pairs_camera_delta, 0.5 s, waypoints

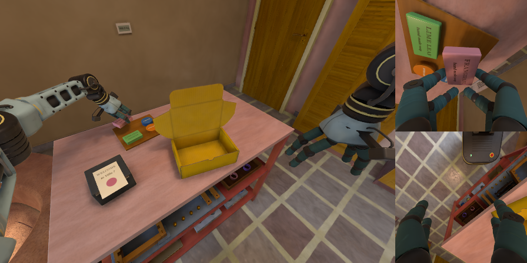R 297 69 364, 0 75 66, -99 -11 13, 112, tips 19 -66 131, 19 66 131, -19 66 131, -19 -66 131. L -347 -74 723, 21 40 89, -89 -30 35, 44, tips 19 29 131, 19 -31 131, -19 -12 127, -19 12 127. Base. Head 10 41. Camera 510, 0 -75 -66

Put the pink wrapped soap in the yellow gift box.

R: position x=+0 y=+0 z=+0 rotation rx=+0.1 ry=+0.0 rz=+0.0 | L: position x=+26 y=+16 z=-22 rotation rx=-0.6 ry=+5.7 rz=+2.8 grip=-15 thumb thumb_x=+0 thumb_y=-13 thumb_z=-3 index index_x=+0 index_y=+20 index_z=-5 middle middle_x=+0 middle_y=-1 middle_z=+0 ring ring_x=+0 ring_y=+1 ring_z=+1 | base forward=+0 left=+0 turn_left=+0.0
